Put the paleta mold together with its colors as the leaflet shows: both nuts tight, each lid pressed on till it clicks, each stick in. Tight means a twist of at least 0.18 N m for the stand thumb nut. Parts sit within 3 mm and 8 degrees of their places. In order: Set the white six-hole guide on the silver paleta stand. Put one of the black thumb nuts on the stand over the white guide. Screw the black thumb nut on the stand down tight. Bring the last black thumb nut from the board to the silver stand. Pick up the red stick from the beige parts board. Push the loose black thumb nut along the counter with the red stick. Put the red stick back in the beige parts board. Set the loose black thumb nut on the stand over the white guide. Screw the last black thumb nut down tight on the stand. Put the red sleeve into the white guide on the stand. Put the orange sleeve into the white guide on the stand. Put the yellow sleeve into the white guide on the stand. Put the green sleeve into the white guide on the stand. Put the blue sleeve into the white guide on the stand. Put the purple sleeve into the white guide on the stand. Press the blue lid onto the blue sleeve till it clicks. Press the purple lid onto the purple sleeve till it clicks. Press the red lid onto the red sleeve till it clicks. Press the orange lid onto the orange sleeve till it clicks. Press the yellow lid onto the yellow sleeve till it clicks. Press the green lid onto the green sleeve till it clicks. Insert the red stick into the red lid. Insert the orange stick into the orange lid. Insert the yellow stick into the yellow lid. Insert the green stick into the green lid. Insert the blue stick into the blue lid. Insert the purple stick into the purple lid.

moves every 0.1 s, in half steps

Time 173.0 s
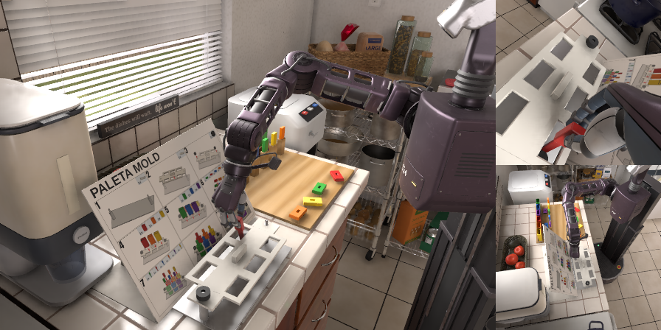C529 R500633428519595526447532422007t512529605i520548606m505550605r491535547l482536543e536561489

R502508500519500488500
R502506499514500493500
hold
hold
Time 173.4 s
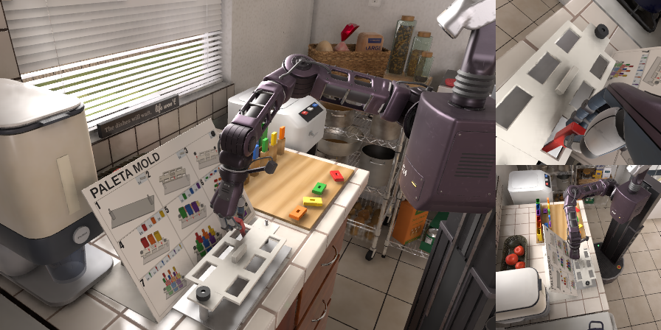C529 R500634429525591534449542425007t512529605i520548606m505550605r491535547l482536543e534562484

R502498500502500500500
hold
Rt504518494i498488495m500493497r500501499
hold
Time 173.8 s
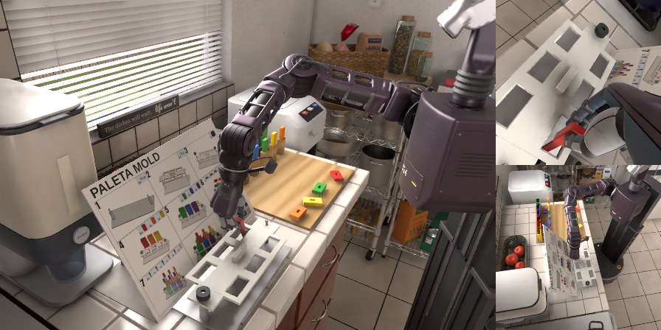C529 R500634429525590535449543425007t512529605i520548606m505550605r491536547l482536543e534562484

hold
R503502497505500495500
R503506497512498493500
R503508497515498491500
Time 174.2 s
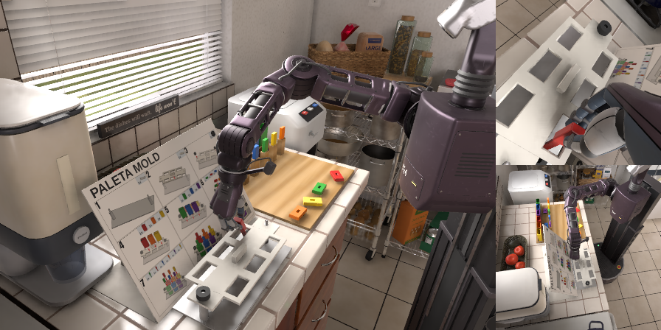C529 R500634429527588539451547427007t512529605i520547606m505550605r491536547l482536543e534563482

R502508499516500492500e498500467
R504508501515500491500
R504506499512500493500
R504504499509500496500
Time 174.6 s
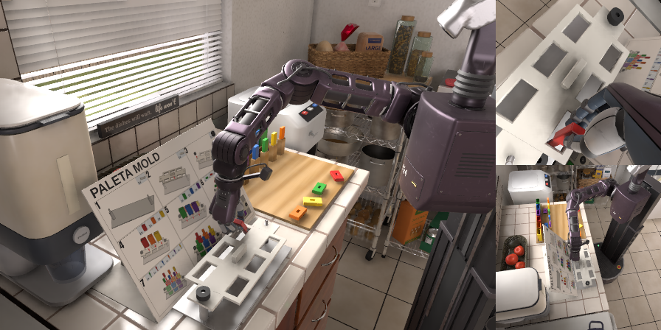C529 R500636430532582547454557432007t512529605i520547606m505549605r491536547l482536543e533564476

R502502499507500498500
R502500500
hold
R498490491
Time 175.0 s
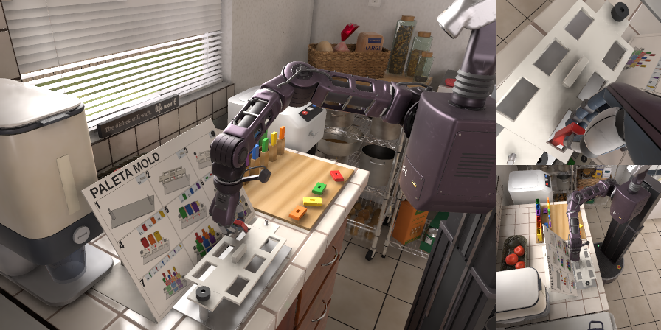C529 R500636430533580549455560434007t512529605i520547606m505549605r491536547l482536543e533564474

R494480482
R489470477
R488462474497500503500
R490456475493500504500
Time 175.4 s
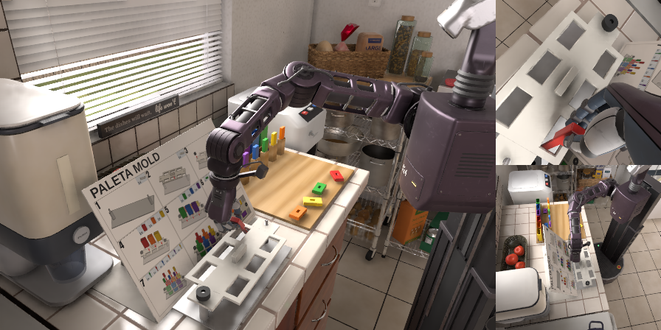C529 R498631426533581549454559433007t512529605i520547606m505549605r491536547l482536543e533563471

R493450480488500507500
R495446486481500510500
R499444498479500511500e510462542
R503458519484506508500
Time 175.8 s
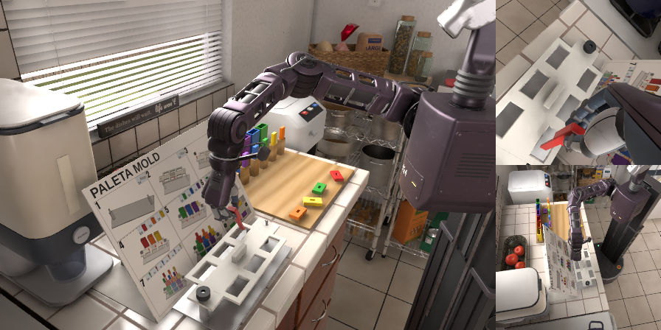C529 R496620423527588539451547427007t512529605i520547606m505549605r491536547l482536543e535557475

R508476541492512506500
R509484556493522504500
R509484562493532504500
R511484563492538506500
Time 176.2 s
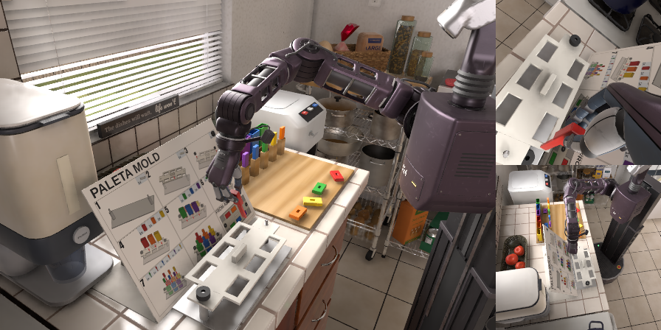C529 R498616433528591529439541432007t512529605i520547606m505549605r491536547l482536543e538552489

R510484558492538508500e530470563
R511484556494536509500e533470558
R511484556494536507500e533474556
R511484556494536507500e536476554
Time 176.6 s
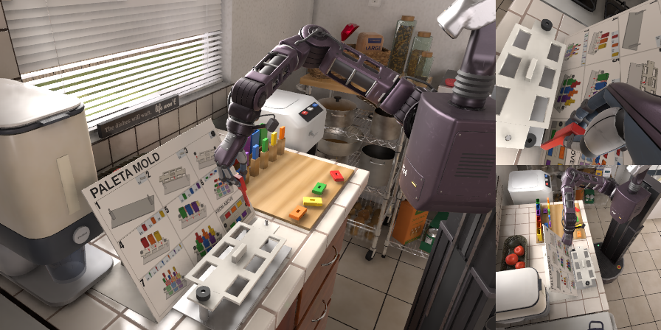C529 R500613445529594517420533449007t512529605i520547606m505549605r491536547l482536543e545546501

R510484558494536509500e537478550
R509486556496536509500
R509486556496536509500e537492550
R509486556498536510500e534504552
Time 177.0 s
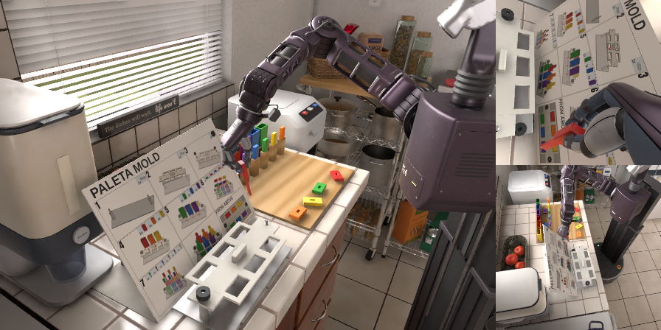C529 R501611457525597505408526471007t512529605i520547606m505549605r491536547l482536543e552543512

R508484558498536510500e534512554
R506484557500538510500t505519493e533514549
R504484559500538510500
R502486556500536510500
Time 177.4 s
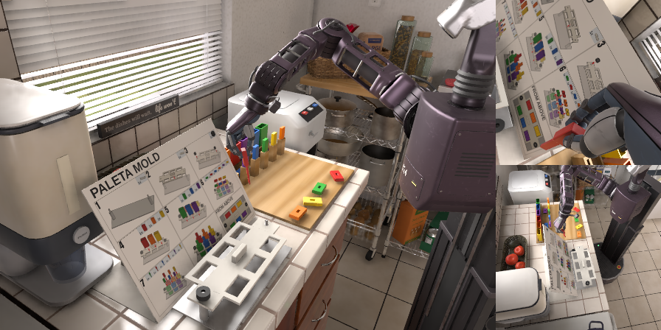C529 R502608469519598498402518496007t513529605i520547606m505549605r491536547l482536543e559545522

R500484556501536511500e531508534
R499486555501536511500e525518533
R495486554501536511500
R489488553503536511500
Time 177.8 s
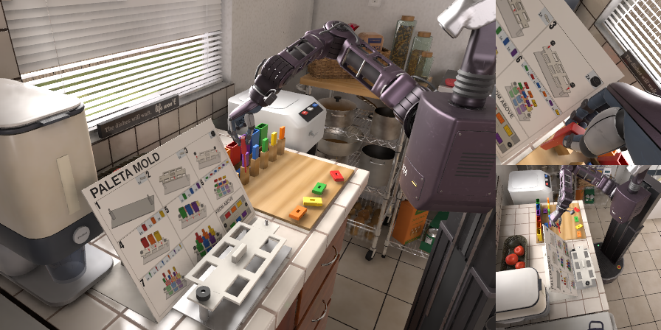C529 R501605481510599494403511521007t513529605i520547606m505549605r491536547l482536543e565547529

R485490552503536511500
R482498549503536511500
R482510547506536510500
R486530540506536510500
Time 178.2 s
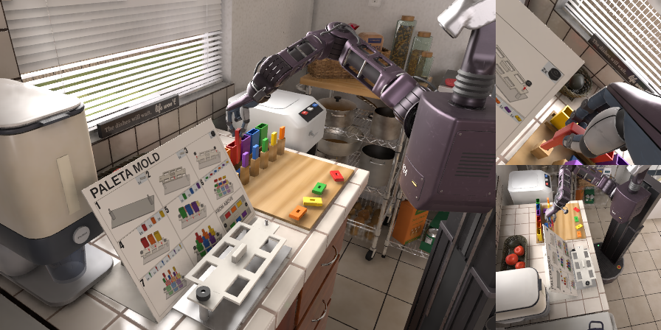C529 R497605492501600495411503546007t513529605i520547606m505549605r491536547l482536543e566548530

R489546528506532510500e485512494
R494548515505522505500
R499540504501510502500
R502524499
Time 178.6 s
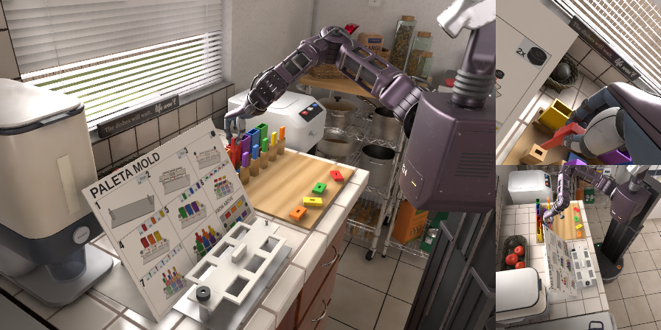C529 R495614496496600498420498560007t513529605i520547606m505549605r491536547l482536543e563551529

hold
hold
hold
R500500498501500496500
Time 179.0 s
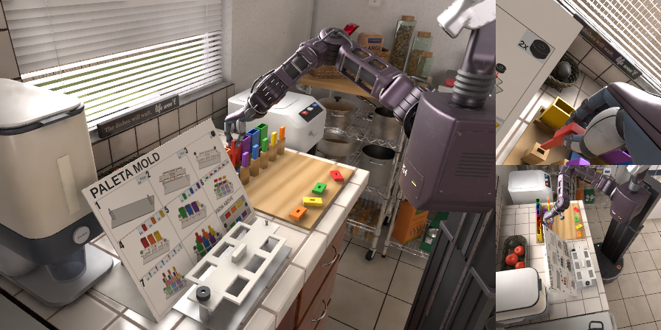C529 R495615496496600498420498560007t513529605i520547606m505549605r491536547l482536543e563552529

R498502500502498492500t503519493m499494498
R498504500
R500506498
R502506499
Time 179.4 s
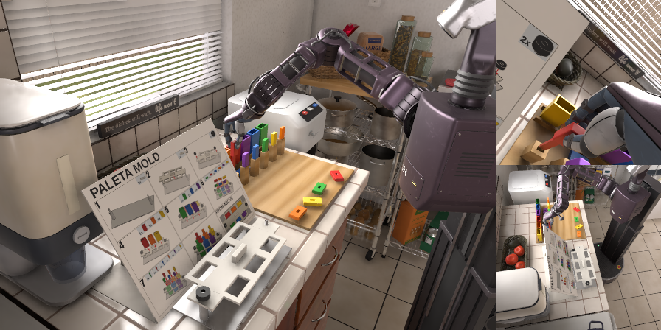C529 R495616497499600498419500559007t512529605i520547606m505549605r491536547l482536543e562552528

R502508499
R502508499
R503512497
R501514496
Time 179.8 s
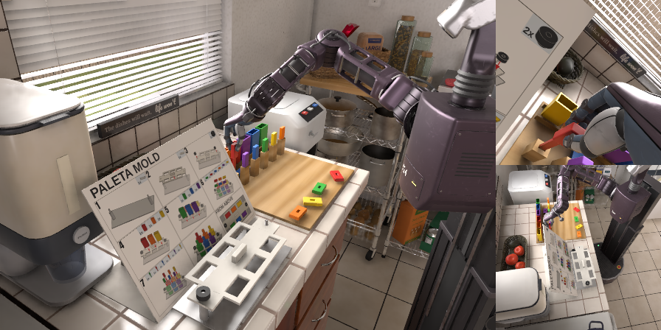C529 R495619497499600498419500559007t512529605i520547606m505549605r491536547l482536543e562553529

R500516498
R500510498
hold
hold
hold
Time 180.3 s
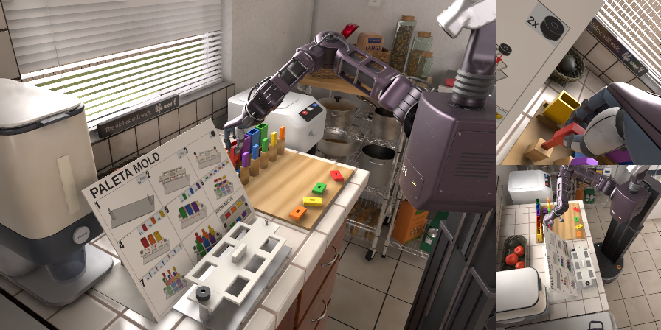C529 R495621497499600498419500559007t512529605i520547606m505549605r491536547l482536543e561554528

R503516497
R502532499
R502542499e489514495
R500542498
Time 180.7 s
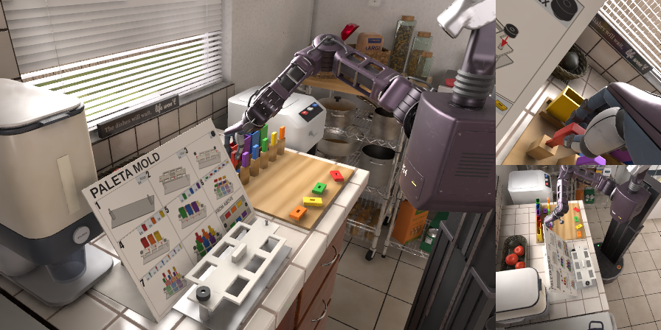C529 R495626497499600498419500559007t512529605i520547606m505549605r491536547l482536543e560556528

R500536498
R502526499
R502514499
R502506499t502515495i498491497m500495498
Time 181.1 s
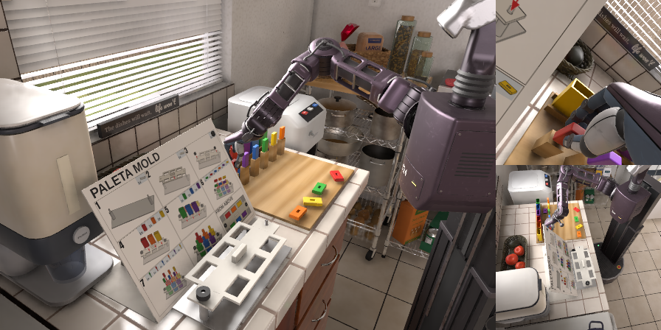C529 R495632497499600498419500559007t512529605i520547606m505549605r491536547l482536543e558559528

Rt501505499i499497499m500498499
Rt500499500i500501500m500501500
Rt500497500i500503500m500503500
Rt500495500i500505500m500505500
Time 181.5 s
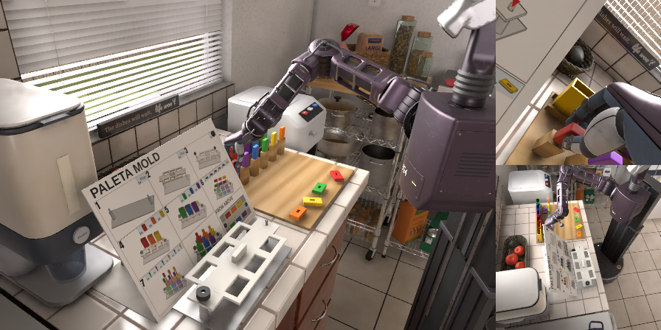C529 R495632497499600498419500559011t512527605i521549606m505551606r491536547l482536543e558559528

Rt500492499i500510499m500509500r500499503l500498502
Rt500495499i500507499m500505500l501497503
Rr500498506l500499503
Rt501500500r500500504l500499502
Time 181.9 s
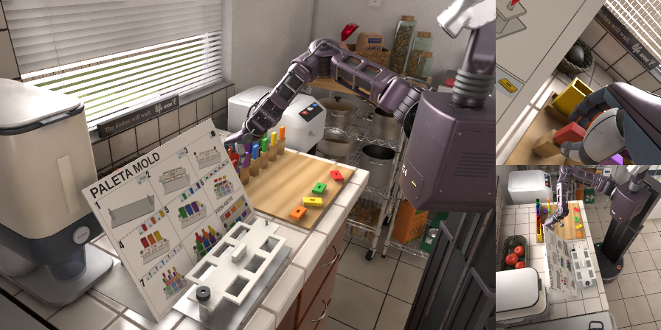C529 R495632497499600498419500559024t512521604i520557605m505558606r491535550l482533545e558559528

Rr500500503
Rt500501500r500500502l500500503
Rt500501500
Rr500500502
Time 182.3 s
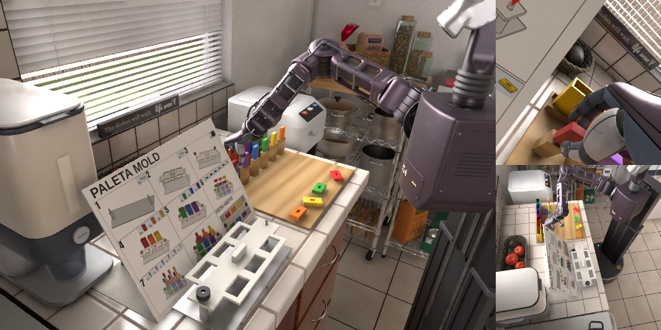C529 R495632497499600498419500559024t513521604i520558605m505558606r492534554l482533548e558559528

Rl501500501
R503486497r500500501
R503462497r500499501
R509450488t500494500i499506500m500506500l500500501
